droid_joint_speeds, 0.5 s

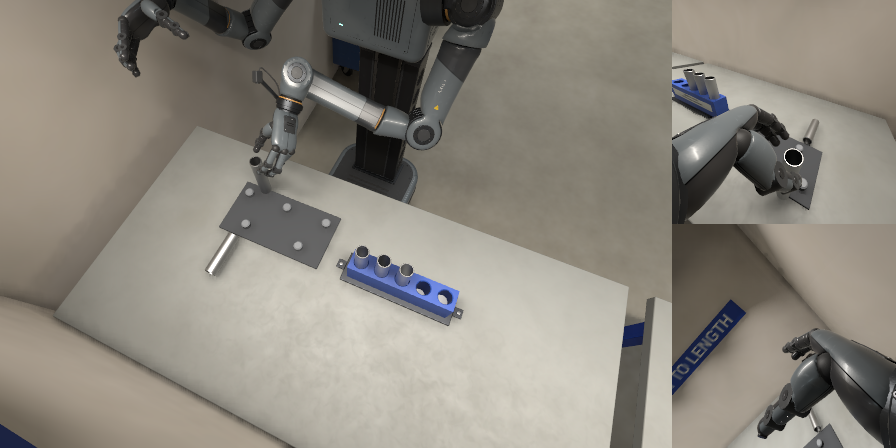R joints 2 31 40 124 -105 67 -116, 499 -303 416, 52 84 -14, 85 -53 -5, 96, tips 17 -13 122, 29 106 123, 6 107 125, -18 107 121. L joints 31 6 -64 106 -22 -98 129, 504 -120 154, 47 -48 -74, -70 -71 2, 54, tips 17 -12 124, 27 -82 125, 6 -82 124, -13 -40 67. Torso joints 730. Base. Camera 885 301 906, -37 -21 -91, -45 89 -2

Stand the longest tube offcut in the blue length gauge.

[0.00, 0.00, 0.00, 0.00, 0.00, 0.00, 0.00, 0.00, 0.000, 0.000, 0.000, 0.000, 0.000, 0.000, 0.000, 0.000, 0.000, 0.000, 0.000, 0.000, -0.01, -0.02, -0.03, -0.16, -0.02, 0.12, 0.07, 0.50, 0.000, -0.006, 0.000, 0.001, 0.007, 0.000, 0.000, 0.007, 0.000, 0.000, 0.000, 0.000, 0.000, 0.000, 0.000, 0.000]
